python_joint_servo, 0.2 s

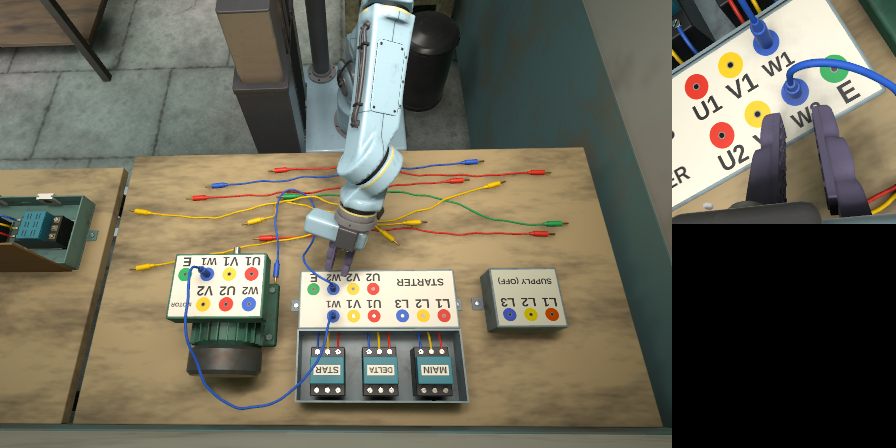R joints 69 13 -27 107 -22 25 24, -1 -543 105, -24 -62 -75, -93 36 0, 17. Torso joints 292. Base. Camera 13 -753 779, -3 40 -92, 100 -1 -4
arm.servo_j([1.205, 0.232, -0.475, 1.868, -0.391, 0.440, 0.420])
arm.gripper.move(0.017)
torso.move(0.292)
base.move(0.000, 0.000, 0.000)

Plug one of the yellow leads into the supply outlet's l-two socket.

arm.servo_j([1.130, 0.204, -0.521, 1.831, -0.465, 0.607, 0.474])
